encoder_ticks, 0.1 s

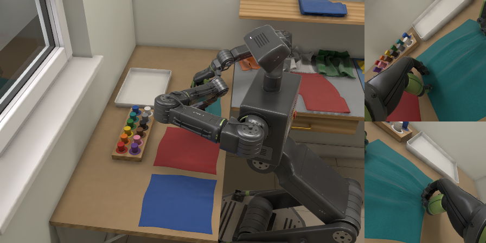R joints 86 86 -94 133 -120 55 -135, 395 -295 12, 0 3 -100, 98 19 1, 0, tips 17 46 118, 23 61 123, 6 60 122, -10 42 58, -21 41 53. L joints 94 -3 -98 113 60 -102 127, 348 -91 15, 0 -3 -100, -98 -18 1, 31, tips 15 -25 124, 24 -66 125, 6 -75 125, -10 -40 66, -21 -39 60. Torso joints 221. Base. Camera -163 1258 1141, 31 -72 -62, -92 -38 -1
3031,3029,980,3560,686,2669,518,0,17,46,118,23,61,123,6,60,122,-10,42,58,-21,41,53,3113,2008,933,3339,2730,886,3494,31,15,-25,124,24,-66,125,6,-75,125,-10,-40,66,-21,-39,60,221,0,0,2048

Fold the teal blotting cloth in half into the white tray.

3027,3026,977,3561,673,2670,523,0,18,54,116,22,52,122,6,53,121,-10,42,57,-21,42,51,3110,2009,930,3338,2730,888,3494,24,15,-30,124,24,-61,125,6,-76,126,-10,-40,66,-21,-39,59,221,0,0,2048
